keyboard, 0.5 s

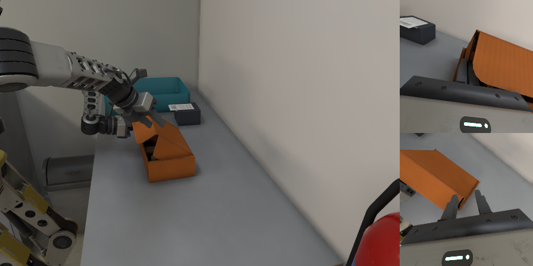R -126 351 791, 47 75 46, 86 -27 -44, 40. L -186 460 1001, 92 18 34, 36 -8 -93, 2. Base. Camera 562, 1 43 90, 100 -3 0

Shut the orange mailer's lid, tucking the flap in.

R> a13 r1 w49 k14 q14 j7 z20 L> x2
